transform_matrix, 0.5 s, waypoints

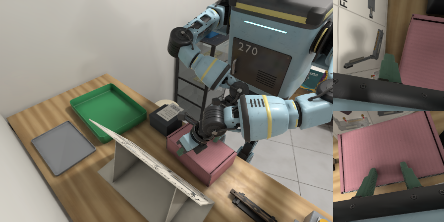R 446 55 98, 62 -2 -78, -3 -100 0, 50. L 602 41 110, 23 -38 -90, -97 1 -25, 0. Base. Camera 934 328 704, -50 -55 -67, -74 67 0
right matrix: 0.784 -0.030 0.621 0.446 -0.024 -1.000 -0.019 0.055 0.621 0.000 -0.784 0.098; gripper: 0.050
left matrix: -0.104 -0.967 0.231 0.602 -0.927 0.010 -0.375 0.041 0.361 -0.253 -0.898 0.110; gripper: 0.000
base: 0.000 0.000 0.000

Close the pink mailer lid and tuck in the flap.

right matrix: 0.784 -0.030 0.620 0.445 -0.024 -1.000 -0.018 0.055 0.620 -0.001 -0.785 0.089
left matrix: -0.085 -0.979 0.186 0.603 -0.925 0.008 -0.381 0.041 0.371 -0.204 -0.906 0.117
